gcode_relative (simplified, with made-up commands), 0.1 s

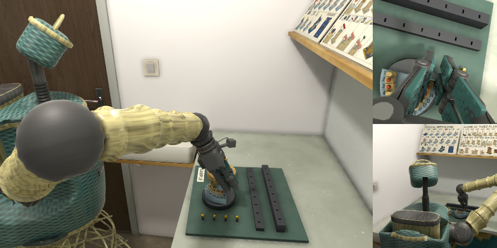R 674 -152 102, 47 -7 -88, -15 -99 0, 12. Base. Camera 555 -885 646, -2 91 -40, 100 0 -4

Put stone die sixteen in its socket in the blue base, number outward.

G91 G1 X0.3 Y0.0 Z-1.6 A0.0 B0.0 C0.0 S0.0
